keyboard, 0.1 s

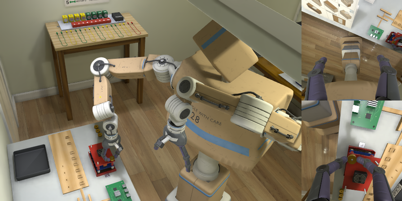R -129 1180 1017, 1 100 0, -84 0 -54, 22, tips 0 -19 145, 0 20 147. L 121 862 752, 0 100 0, -75 0 67, 126, tips 0 75 146, 0 -74 147. Base. Camera 2095, 3 62 78, 100 -5 0

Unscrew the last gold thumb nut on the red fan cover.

R> a1 q2 x16
